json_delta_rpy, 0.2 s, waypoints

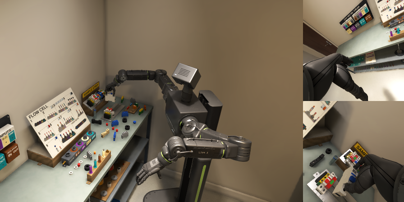R 455 -572 206, 0 1 -100, 91 -41 0, 26, tips 11 12 104, 12 64 105, 6 38 52, -8 36 47, -18 35 43. L 362 465 351, 0 0 -100, -100 0 0, 81, tips 13 10 103, 18 -89 104, 3 -90 105, -11 -90 102, -24 -88 86. Base. Camera 589 1232 1193, -22 -84 -49, -97 21 8

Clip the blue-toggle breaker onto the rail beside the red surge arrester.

{"right": {"position": {"x": -10.2, "y": -13.6, "z": -66.5}, "rotation": {"roll": 0.0, "pitch": 0.0, "yaw": -7.1}, "grip": 0.14, "thumb": {"thumb_x": 1.2, "thumb_y": 19.0, "thumb_z": -3.8}, "index": {"index_x": 2.0, "index_y": -19.0, "index_z": -4.0}, "middle": {"middle_x": 0.0, "middle_y": -0.5, "middle_z": 0.7}, "ring": {"ring_x": -0.1, "ring_y": -0.7, "ring_z": 0.7}, "little": {"little_x": 0.3, "little_y": 0.0, "little_z": 0.0}}, "left": {"position": {"x": 0.0, "y": 0.0, "z": -0.1}, "rotation": {"roll": 0.0, "pitch": -0.1, "yaw": 0.0}}}
